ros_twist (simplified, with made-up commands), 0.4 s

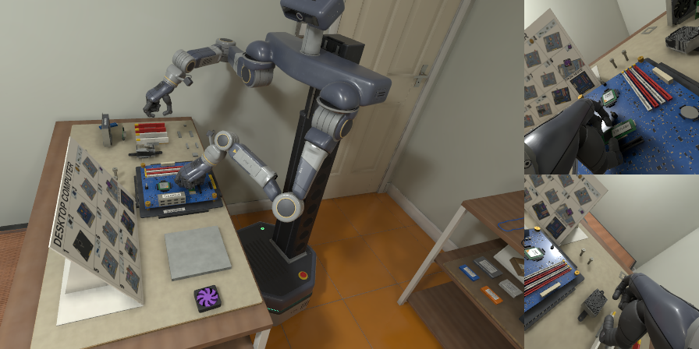R 431 -348 183, 0 0 -100, 100 0 0, 17, tips 17 24 106, 17 70 108, 7 43 74, -10 40 66, -21 39 59. L 428 -61 36, -1 -9 -100, -98 19 -1, 12, tips 18 -28 105, 18 -66 108, 7 -45 65, -10 -42 57, -22 -41 52. Base. Camera 822 796 797, -52 -62 -58, -82 56 14

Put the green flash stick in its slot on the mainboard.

right_twist: {linear: {x: 0.000, y: 0.000, z: 0.000}, angular: {x: 0.00, y: 0.00, z: 0.00}}
right_gripper: {position: 0.017}
right_thumb: {thumb_x: 0.000, thumb_y: 0.000, thumb_z: 0.000}
right_index: {index_x: 0.000, index_y: 0.000, index_z: 0.000}
right_middle: {middle_x: 0.000, middle_y: 0.000, middle_z: 0.000}
right_ring: {ring_x: 0.000, ring_y: 0.000, ring_z: 0.000}
right_little: {little_x: 0.000, little_y: 0.000, little_z: 0.000}
left_twist: {linear: {x: -0.002, y: 0.001, z: 0.014}, angular: {x: 0.00, y: 0.00, z: 0.00}}
left_gripper: {position: 0.016}
left_thumb: {thumb_x: -0.002, thumb_y: 0.005, thumb_z: 0.002}
left_index: {index_x: 0.000, index_y: 0.000, index_z: 0.000}
left_middle: {middle_x: 0.000, middle_y: 0.000, middle_z: 0.000}
left_ring: {ring_x: 0.000, ring_y: 0.000, ring_z: 0.000}
left_little: {little_x: 0.000, little_y: 0.000, little_z: 0.000}
cmd_vel: {linear: {x: 0.000, y: 0.000}, angular: {z: 0.000}}
